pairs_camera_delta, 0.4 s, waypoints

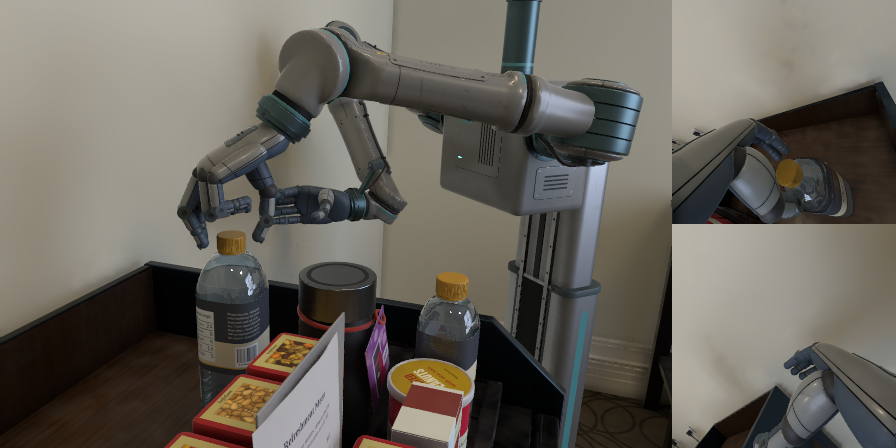R -81 -27 1058, -44 29 -85, -89 -24 38, 92, tips 15 -6 122, 22 100 120, 4 101 122, -13 101 119, -28 99 100. L -125 11 700, -1 96 28, 97 -6 25, 50, tips 15 -15 122, 24 -80 123, 6 -80 123, -9 -32 78, -18 -32 70. Camera 447, 2 -96 -28

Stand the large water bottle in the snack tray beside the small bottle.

R: position x=+0 y=+0 z=+0 grip=-1 thumb thumb_x=+0 thumb_y=+0 thumb_z=+0 index index_x=+0 index_y=+0 index_z=+0 middle middle_x=+0 middle_y=+0 middle_z=+0 ring ring_x=+0 ring_y=+0 ring_z=+0 | L: position x=-1 y=+9 z=+3 rotation rx=+0.0 ry=-0.1 rz=+0.2 thumb thumb_x=+0 thumb_y=+0 thumb_z=+0 index index_x=+0 index_y=-1 index_z=+0 middle middle_x=+0 middle_y=+0 middle_z=+0 ring ring_x=+0 ring_y=+0 ring_z=-1 little little_x=+0 little_y=+0 little_z=+0
